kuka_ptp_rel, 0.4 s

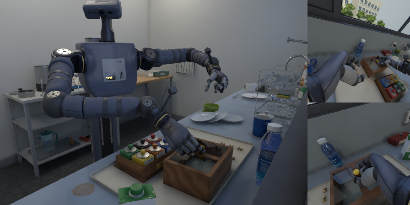R joints 66 20 -79 83 23 -48 117, 681 52 113, 27 69 -67, 93 -36 0, 12, tips 15 27 124, 15 65 126, 6 44 74, -10 40 66, -21 39 60. L joints 38 95 -44 118 115 -23 40, 499 302 247, 17 -80 -58, -98 -21 0, 17, tips 15 -24 124, 15 -70 126, 6 -44 74, -10 -40 66, -22 -39 60. Torso joints 665. Base. Camera 1123 -412 431, -81 53 -26, 54 84 0

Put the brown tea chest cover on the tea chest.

R: PTP_REL {A1 0.99, A2 0.20, A3 -0.15, A4 0.61, A5 0.93, A6 -0.65, A7 -0.04}
R: GRIP(0.0)
R: SET_thumb({thumb_x 2.1, thumb_y 20.4, thumb_z -7.1})
R: SET_index({index_x 4.0, index_y -21.0, index_z -8.4})
R: SET_middle({middle_x 0.0, middle_y 0.2, middle_z -3.3})
R: SET_ring({ring_x 0.1, ring_y 0.4, ring_z -3.4})
R: SET_little({little_x 0.5, little_y 0.5, little_z -4.2})
L: PTP_REL {A1 -0.05, A2 0.09, A3 -0.14, A4 0.06, A5 0.17, A6 0.20, A7 -0.23}
L: GRIP(17.6)
SET_torso({t1 0.8})
